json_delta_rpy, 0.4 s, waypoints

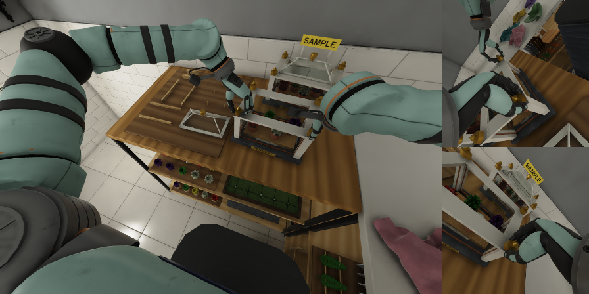R 485 -103 150, 0 1 -100, 97 -23 0, 17, tips 12 24 104, 17 55 105, 3 52 105. L 508 118 151, 0 1 -100, 8 100 1, 17, tips 14 -24 104, 20 -54 105, 6 -55 105. Base. Head 20 47. Camera 155 27 493, 50 23 -83, 34 -94 -6

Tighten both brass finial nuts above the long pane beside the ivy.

{"right": {"position": {"x": 0.4, "y": 0.8, "z": 0.8}, "rotation": {"roll": -0.2, "pitch": -0.2, "yaw": 19.3}, "grip": 0.23, "thumb": {"thumb_x": 0.3, "thumb_y": -0.5, "thumb_z": 0.1}, "index": {"index_x": 0.0, "index_y": 1.6, "index_z": 0.1}, "middle": {"middle_x": -0.2, "middle_y": 2.2, "middle_z": 0.0}}, "left": {"position": {"x": 1.3, "y": 0.3, "z": 0.0}, "rotation": {"roll": -0.5, "pitch": 0.0, "yaw": 18.9}, "grip": 0.25, "thumb": {"thumb_x": 0.0, "thumb_y": 2.0, "thumb_z": 0.0}, "index": {"index_x": 0.2, "index_y": -1.1, "index_z": 0.0}, "middle": {"middle_x": 0.1, "middle_y": -1.1, "middle_z": 0.1}}, "base": {"forward": 0.1, "left": 0.1, "turn_left": 0.0}, "head": {"pan": -0.1, "tilt": 0.0}}
